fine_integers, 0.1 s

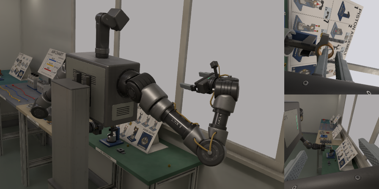R 324 -315 618, 10 99 -7, 94 -7 33, 110. L 425 442 148, 100 -1 -1, 1 0 100, 16. Base. Camera -778 -1217 920, 64 72 -26, 75 -65 6
32440,-31464,61805,-11625,-14784,-14818,11000,42458,44203,14801,12182,12131,11995,1620,0,0,0

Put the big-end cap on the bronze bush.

32309,-31451,61843,-11616,-14794,-14828,11000,41145,45332,14631,12852,13226,11693,1620,2,3,-5
